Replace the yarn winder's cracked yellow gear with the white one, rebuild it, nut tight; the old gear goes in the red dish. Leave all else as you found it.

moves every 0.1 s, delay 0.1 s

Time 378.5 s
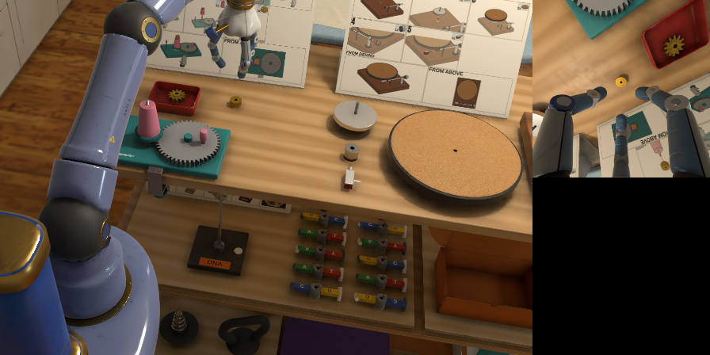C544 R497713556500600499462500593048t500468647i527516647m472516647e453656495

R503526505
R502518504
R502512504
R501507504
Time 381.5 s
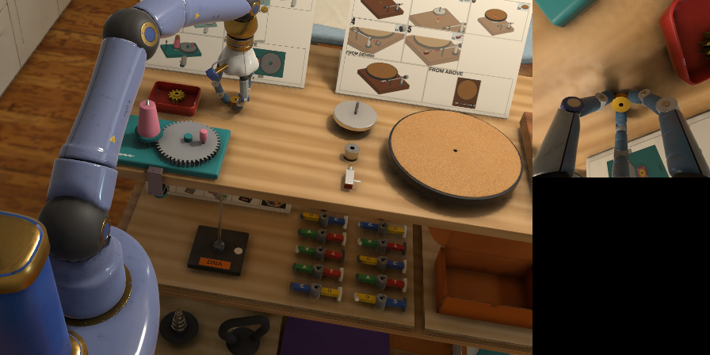C544 R498737557500600500463500593024t500480647i517510647m483510647e452661499

R502487503
R502475503
R501465503i491494496
R499456502
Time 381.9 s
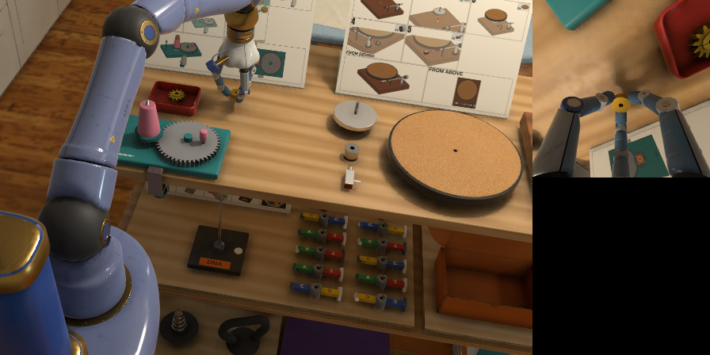C544 R498730557500600500463500593023t500480646i516510646m483509646e452659498

R495451498
R490451493e481460472
R482454487
R475462481
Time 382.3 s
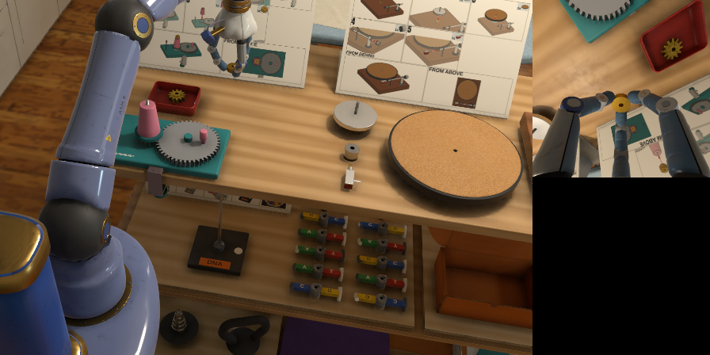C544 R494710554500600501463499593023t500480646i517509646m483510646e450653493

R469470474
R464480470
R461489468498499500500
R460495467
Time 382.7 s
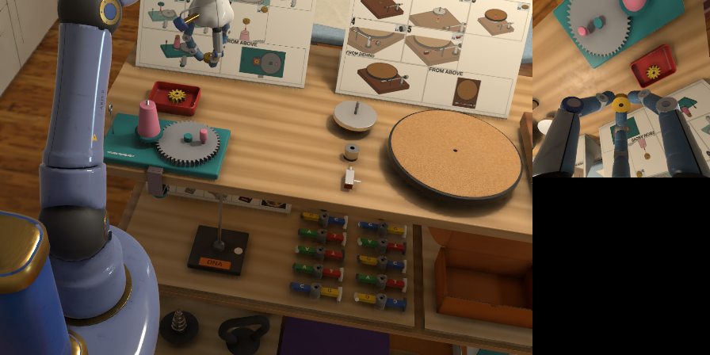C544 R481698542500600501463499593023t500480646i517509646m483510646e440639481

R459498467
R461500467
R464501470
R468502474
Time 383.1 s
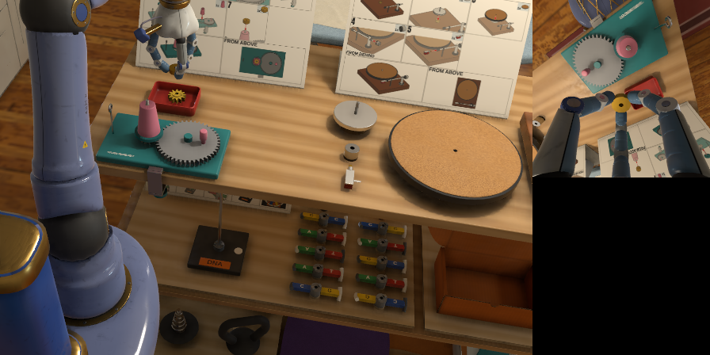C544 R464697527500600501463499593023t500480646i517509646m483510646e433627462

R473504478
R480506484
R487509491
R493509497
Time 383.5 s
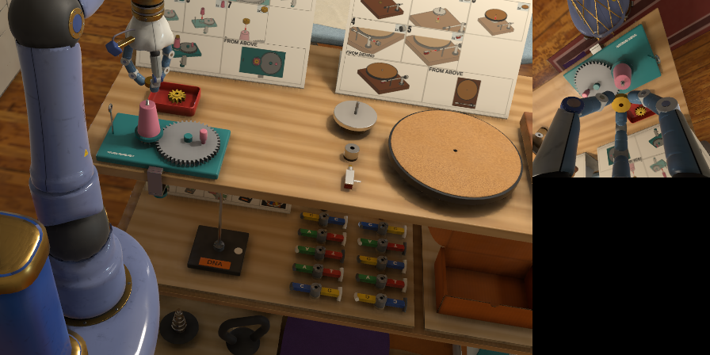C544 R454699518500600501463500593023t500480646i517509646m483510646e434623448

R497506500
hold
R500501502
hold
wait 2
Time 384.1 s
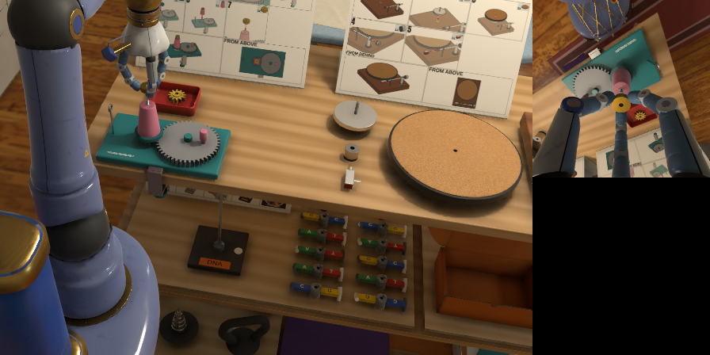C544 R453701517500600500463500593023t500480646i517509646m483510646e434622447

R500505502
R500509502
R500509502
R500508502
R500507502i491493495
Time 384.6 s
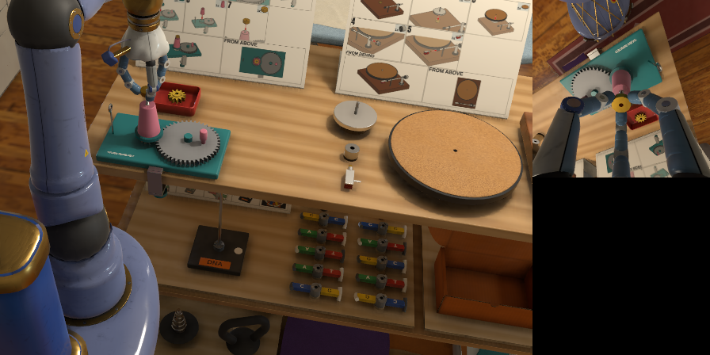C544 R453704517500600500463500593023t500480646i517509646m483510646e433622448

R500507503
R501506503
R501505502
R501503502
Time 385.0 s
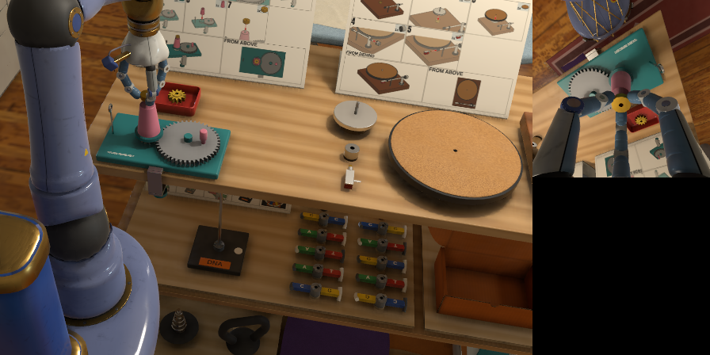C544 R453706517500600500463500593023t500480646i517509646m483510646e433623449

hold
hold
R501503502
R501504503500502500500
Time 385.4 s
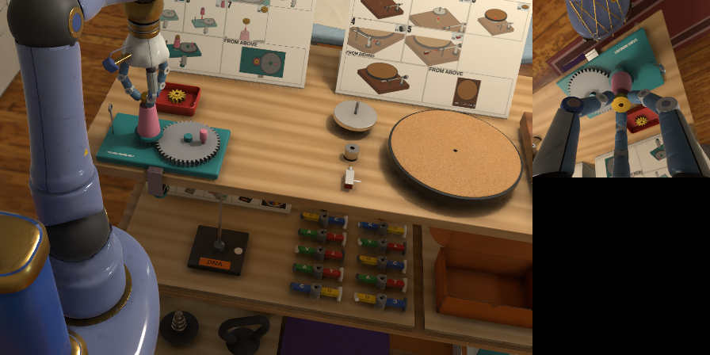C544 R453707517500600500463500593023t500480646i517509646m483510646e433623449

R501503503500509500500
R501502503500518500500
R501502503499532500500i489495495m508494496
R501501503499545499500
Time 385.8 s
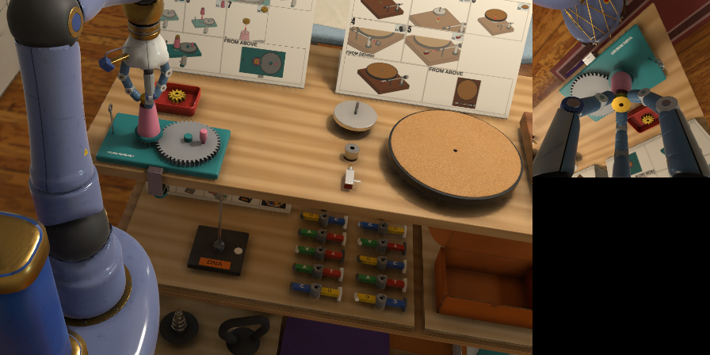C544 R453708517500600500480500598023t500480646i518508646m484510646e433623449

R501501503499552499500
R501502502500553499500
R501502503500553500500
R501501503500553500500
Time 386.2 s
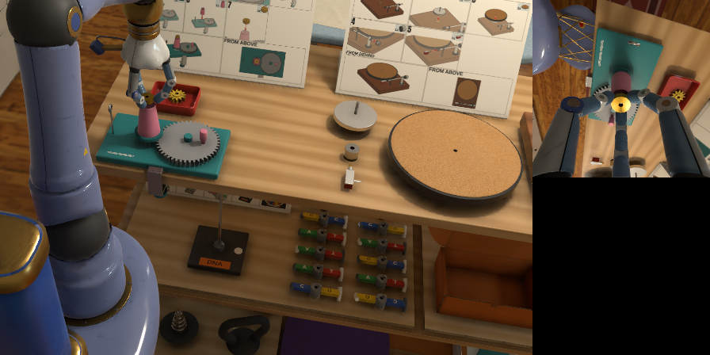C544 R453708517500600500550500586023t500480646i517508646m484509646e433623449

R501501503499553500500
R501501503499553499500
R501501503499553499500
R501501503500553499500
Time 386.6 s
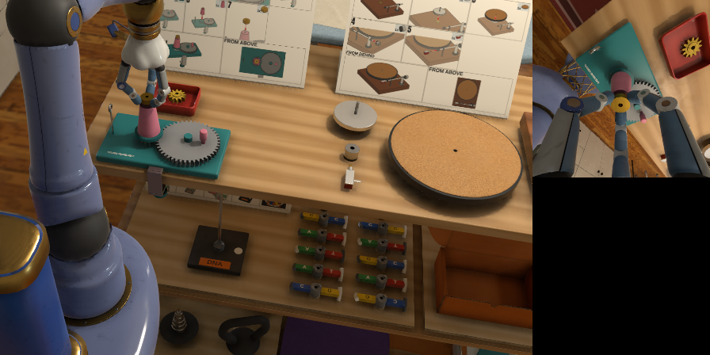C544 R453708517500600500596500527023t500480646i517509646m483509646e432623449

R501501503500553499500
R501501503500552500500i491496496m510494495
R501501503500552500500
R501501503499553499500
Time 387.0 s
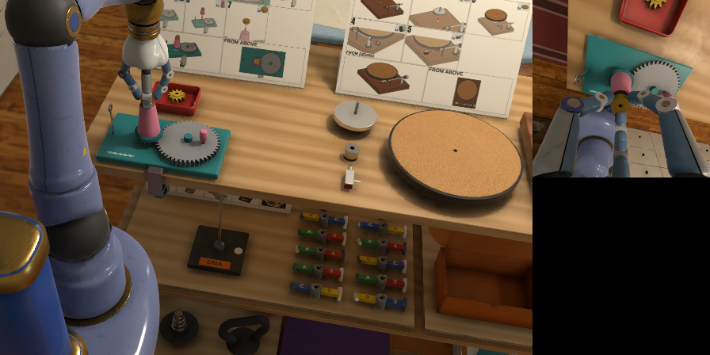C544 R453708517500600500589500454023t500480646i516509646m482509646e432623449

R501501504499553499500
R501501504499553499500i493494496e507495473
R501501503500553500500e507494472
R501501503500550500500
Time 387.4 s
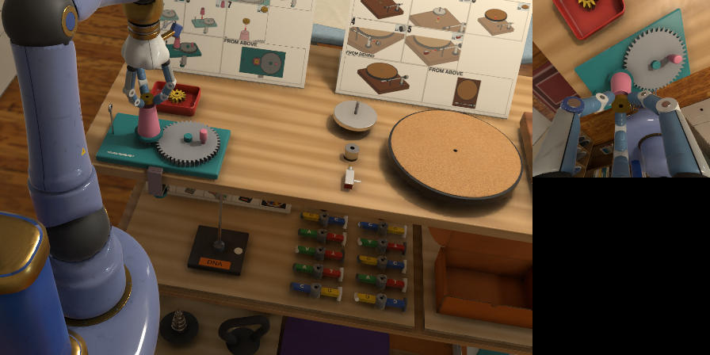C544 R453708517500600500533500405023t500481646i516510646m482510646e431623450

R501501504499532500500
R501501504
hold
R502501503500500500500
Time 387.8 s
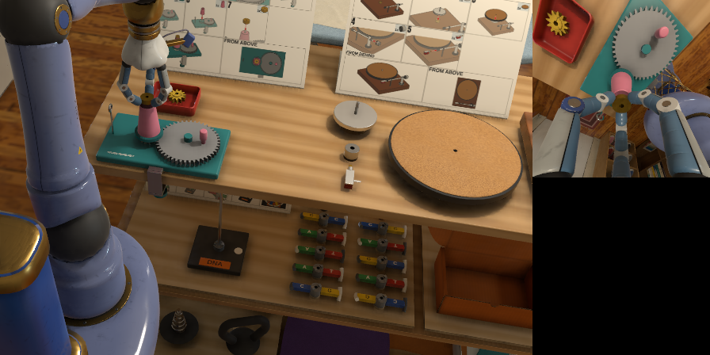C544 R453708517500600500495500400023t500481646i517510646m483510646e429624450

hold
Rt500505498i494495497m508495496
R501500504500498500500t500502499i498498499m503498499
R501500504500497500500t500499500i501500500m499500500
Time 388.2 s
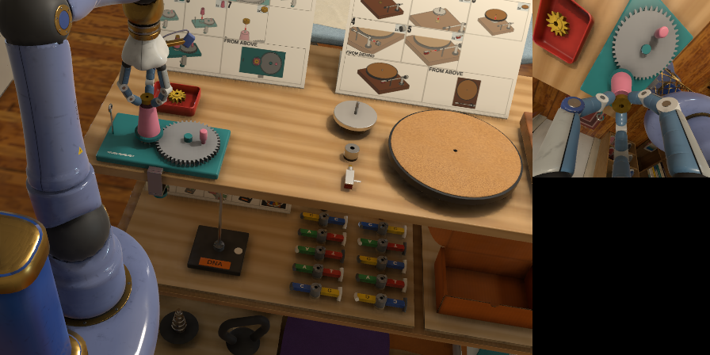C544 R453708517500600500495500400023t500481646i517510646m482510646e429623450

R501500503500493500500t500499500i501501500m499501500
R501500503500485500500t500498500i502501500m499501500
R501500503500469500500t500497500i502501500m498501500
R501500503500453500500t500496500i503501500m497502500
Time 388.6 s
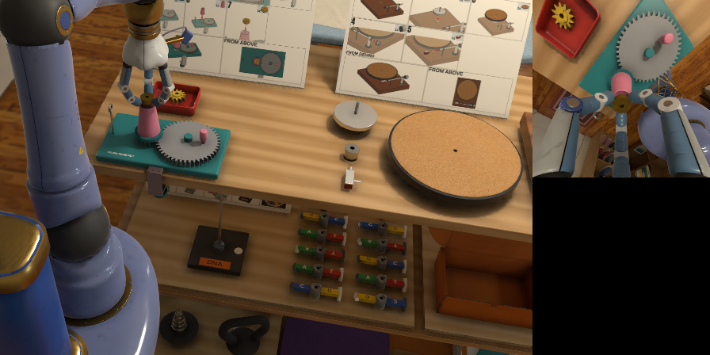C544 R453708517500600500511500401027t500479646i518511646m480512647e429623450

R501501503500445500500
R500501502500444501500i502501500
R500501502500444501500t500499500
R500500502500443501500t500499500i501501500
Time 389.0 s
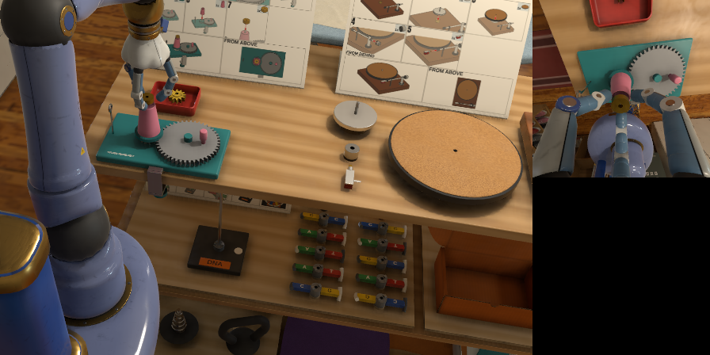C544 R453708517500600500578500437034t500476646i521512646m478513647e431623449

R501501503500443500500t500498501
R501501503500444500500
R501501502500444501500i501500500
R500500502500443501500
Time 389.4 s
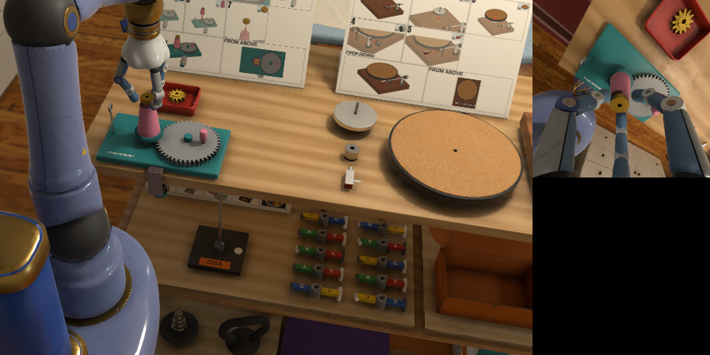C544 R453708517500600500599500514036t500474647i522513646m478513647e432623449

R500501502500443501500
R500501503500444500500
R501501503500444500500
R501500502500444501500
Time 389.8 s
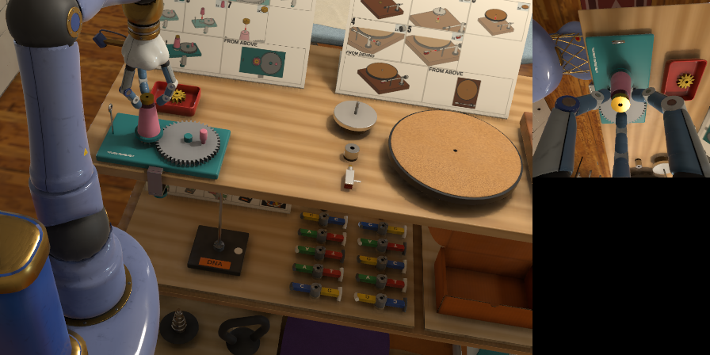C544 R453708517500600500557500582036t500474647i522513646m478513647e433623449

R501500502500443501500
R501501502500443501500
R500501502500444500500
R500501502500444500500
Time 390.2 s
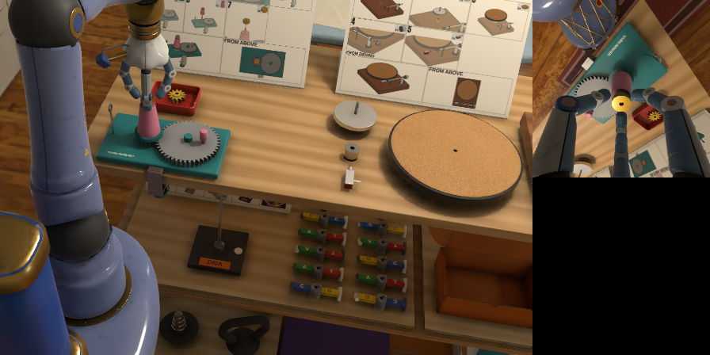C544 R453708517500600500479500598036t500474647i522513646m478513647e433623449

R500501502500443500500
R501501503500443501500
R501500503500444501500
R500500502500444500500
